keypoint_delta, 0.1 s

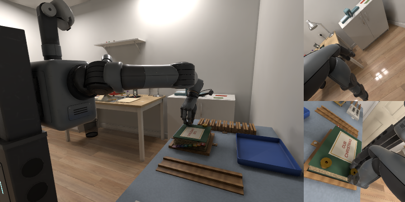R 198 279 807, 0 100 -1, -64 -1 -77, 18, tips 17 28 123, 25 62 124, 6 63 124, -13 41 64. L -238 116 1186, 0 100 0, -51 0 -86, 96, tips 17 13 122, 29 -106 123, 6 -107 125, -18 -107 121. Base. Camera 348, -1 19 98, 100 3 0

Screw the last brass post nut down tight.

R499500500495500483506500516t500508498i500497499m500495498r500500497 L500500500 B500500500
